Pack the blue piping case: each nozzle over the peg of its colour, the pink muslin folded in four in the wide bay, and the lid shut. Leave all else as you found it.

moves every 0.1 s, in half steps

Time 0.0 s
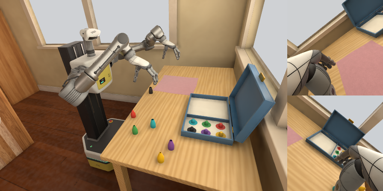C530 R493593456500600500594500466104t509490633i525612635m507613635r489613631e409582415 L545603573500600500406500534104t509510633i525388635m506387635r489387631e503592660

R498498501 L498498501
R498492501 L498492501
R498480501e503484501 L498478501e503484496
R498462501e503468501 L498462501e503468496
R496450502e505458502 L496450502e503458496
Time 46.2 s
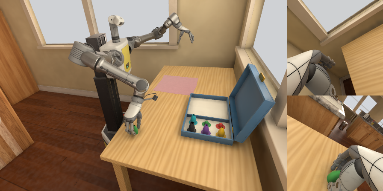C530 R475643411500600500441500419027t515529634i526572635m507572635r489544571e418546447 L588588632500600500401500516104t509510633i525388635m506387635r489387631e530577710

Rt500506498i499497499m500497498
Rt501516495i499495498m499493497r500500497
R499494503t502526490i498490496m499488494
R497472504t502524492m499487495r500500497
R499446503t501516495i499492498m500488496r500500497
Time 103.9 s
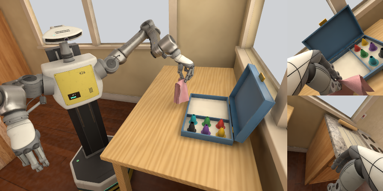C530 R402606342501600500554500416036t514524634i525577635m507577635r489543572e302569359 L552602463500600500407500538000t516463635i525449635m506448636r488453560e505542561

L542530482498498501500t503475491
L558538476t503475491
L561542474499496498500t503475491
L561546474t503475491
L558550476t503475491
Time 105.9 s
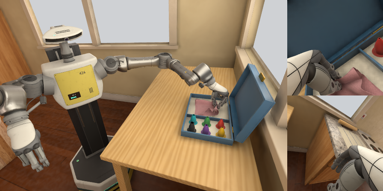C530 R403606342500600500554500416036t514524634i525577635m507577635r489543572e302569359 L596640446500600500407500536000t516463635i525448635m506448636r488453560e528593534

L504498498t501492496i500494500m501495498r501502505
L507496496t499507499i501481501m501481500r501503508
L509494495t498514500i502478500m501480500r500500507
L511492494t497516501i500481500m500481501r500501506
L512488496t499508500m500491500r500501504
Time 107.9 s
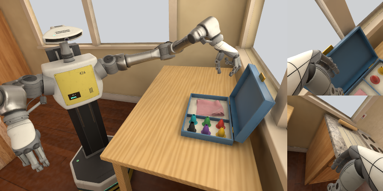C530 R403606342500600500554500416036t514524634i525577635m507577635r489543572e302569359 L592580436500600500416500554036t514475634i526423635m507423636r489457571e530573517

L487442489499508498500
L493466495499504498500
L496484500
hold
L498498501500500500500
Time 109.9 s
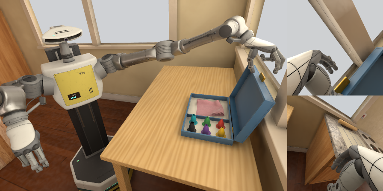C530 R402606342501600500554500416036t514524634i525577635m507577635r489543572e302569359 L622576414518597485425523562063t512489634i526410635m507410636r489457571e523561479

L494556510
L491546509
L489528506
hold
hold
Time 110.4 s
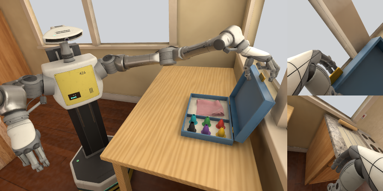C530 R403606342500600500554500416036t514524634i525577635m507577635r489543572e302569359 L622584416519597485425524562063t512489634i526410635m507410636r489457571e528573489

hold
hold
hold
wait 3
L476486510499502498500t501495500i500503500m500503500
L454476520498504496500t501493500i500505500m500505500
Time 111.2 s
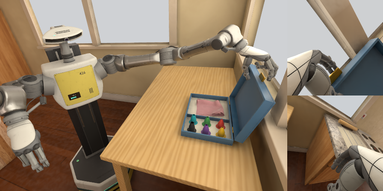C530 R403606342500600500554500416036t514524634i525577635m507577635r489543572e302569359 L619583416519597484426525562059t513486634i526411636m507411636r489457571e529574492

L433472531496506497500m500505500
L419474536496508497500t500499500i499501500m500501500
L411478536497510499500t500495500i499503500m500502499r500500499
L410482534497512499500t500487498i499506499m500505498r500500497
L408492531496512497500t501482497i499509499m500508498r500500497
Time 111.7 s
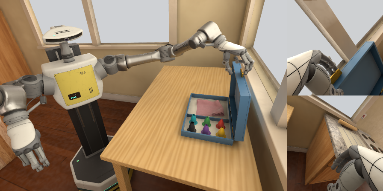C530 R403606342501600500554500416036t514524634i525577635m507577635r489543572e302569359 L598578425522595480432530567041t515474633i525416635m507418634r489457569e531577518

L408502531494512497500t499504500i501502500m500500501r500500501e485492596
L410516532490512494500
L413528533489512492500
L417538531486512491500i500499500
L422546528486512491500
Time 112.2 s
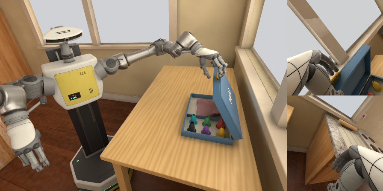C530 R403606343501600500554500416036t514524634i525577635m507577635r489543572e302569359 L576584432528591468442542570049t513481634i526416635m507417636r489457571e524572546

L434546524487510493500
L445542520490508494500e457422548
L449542516490508494500e454394524
L449548516491512496500e462412509
L449556518491512496500e478462510
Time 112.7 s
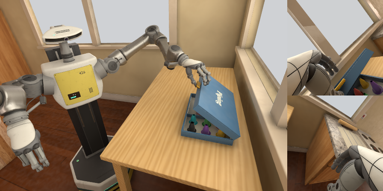C530 R402606342501600500554500416036t514524634i525577635m507577635r489543572e302569359 L562596435532585458451553569050t513483634i526416635m507416636r489457571e512551558

L454558520488510495500e491498514
L456568519488510495500
L458578518488512495500
L463578515488512495500
L470574511488512495500
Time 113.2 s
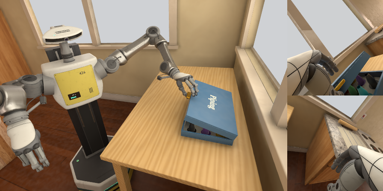C530 R403606342501600500554500416036t514524634i525577635m507577635r489543572e302569359 L552615439533577446460564566050t513483634i526416635m507416636r489457571e512553560

L477568508491510496500t500498501
L485560506491508496500
L490548503494506497500
L492538502495506498500
L494534501495504498500t501497499
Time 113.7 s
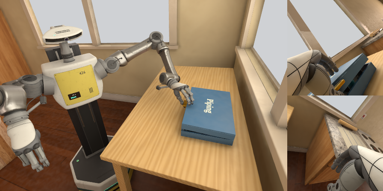C530 R403606342501600500554500416036t514524634i525577635m507577635r489543572e302569359 L548628439532572439466569564051t513484635i526416635m507416636r489457571e516562558

L490530503496504497500
L473518510t501497499
L455502517
L442480524503500501500t500501500
L443456521506500503500
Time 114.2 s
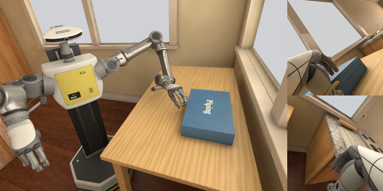C530 R403606343500600500554500416036t514524634i525577635m507577635r489543572e302569359 L539629443532572438467570564048t513481634i526416635m507416636r489457571e515561559

L454430515513500507500
L467418511515500508500
L477428508513502507500e457434516
L485452506509502504500
L493476504
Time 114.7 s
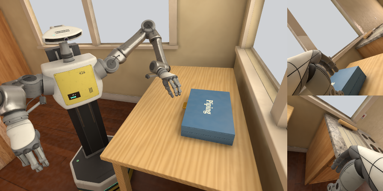C530 R402606342501600500554500416036t514524634i525577635m507577635r489543572e302569358 L532614445527580446464561571049t513482634i526416635m507416636r489457571e504543563

hold
hold
hold
hold
hold
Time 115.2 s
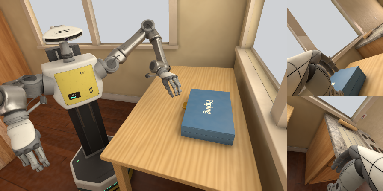C530 R403606342500600500554500416036t514524634i525577635m507577635r489543572e302569359 L532614446527580446464561571049t513482634i526416635m507416636r489457571e504542563

hold
hold
hold
hold
hold
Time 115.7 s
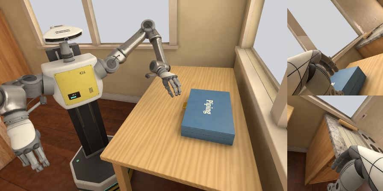C530 R403606342500600500554500416036t514524634i525577635m507577635r489543572e302569359 L532614445527580446464561571049t513482634i526416635m507416636r489457571e504542563

done
